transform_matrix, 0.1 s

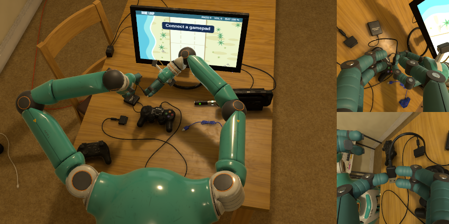R 532 88 923, -51 72 -48, 66 -4 -75, 10, tips 0 -16 129, 12 12 130, -12 12 130. L 522 128 993, 55 -10 -83, 60 -65 47, 20, tips 0 19 145, 12 -18 146, -12 -18 146. Base. Camera -332 -149 2097, 55 10 -83, 8 -99 -6
right matrix: 0.554 0.661 -0.506 0.532 0.697 -0.036 0.716 0.088 0.455 -0.750 -0.480 0.923; gripper: 0.010; thumb: 0.000 -0.016 0.129; index: 0.012 0.012 0.130; middle: -0.012 0.012 0.130
left matrix: 0.588 0.597 0.546 0.522 0.751 -0.653 -0.096 0.128 0.299 0.466 -0.832 0.993; gripper: 0.020; thumb: 0.000 0.019 0.145; index: 0.012 -0.018 0.146; middle: -0.012 -0.018 0.146
base: 0.000 0.000 0.000

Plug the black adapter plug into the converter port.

right matrix: 0.554 0.661 -0.506 0.533 0.697 -0.035 0.717 0.088 0.456 -0.749 -0.480 0.924; gripper: 0.000; thumb: 0.000 -0.013 0.128; index: 0.012 0.008 0.129; middle: -0.012 0.009 0.130
left matrix: 0.596 0.558 0.577 0.519 0.735 -0.668 -0.114 0.107 0.322 0.492 -0.809 0.979; thumb: 0.000 0.020 0.145; index: 0.012 -0.019 0.146; middle: -0.012 -0.017 0.146
